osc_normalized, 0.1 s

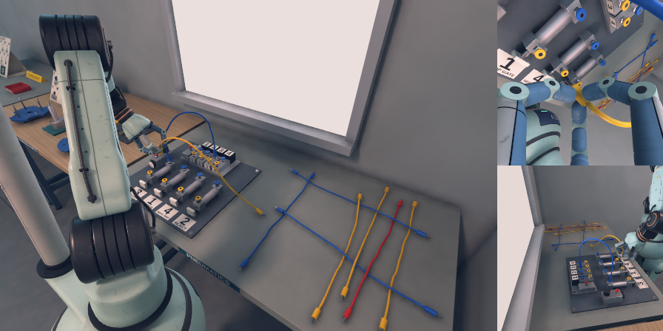R 332 325 178, 25 -54 -80, 35 -72 60, 11, tips 0 -14 130, 12 5 132, -13 6 132. Base. Camera -120 -369 693, 65 46 -60, 57 -82 -1

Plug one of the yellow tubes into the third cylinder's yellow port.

[-0.011, 0.087, -0.075, -0.055, -0.031, -0.003, 1.00, 0.000, 0.000, 0.000, 0.000, 0.000, 0.000, 0.000, 0.000, 0.000, 0.000, 0.000, 0.000]
